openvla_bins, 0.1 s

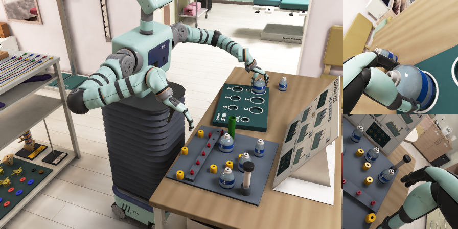R 30 35 1244, 3 84 53, 86 25 -45, 81, tips 13 -10 103, 18 89 104, 3 90 105. L 485 -169 1843, 4 85 52, -99 11 -11, 63, tips 13 -4 105, 19 -81 107, 5 -79 105. Base. Camera 925, -3 -85 -53

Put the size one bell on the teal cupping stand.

128 128 128 128 128 128 255 128 128 128 128 128 128 128 128 128 128 131 130 128 128 128 152 128 128 128 128 128 128 128 128 128 128 128 128
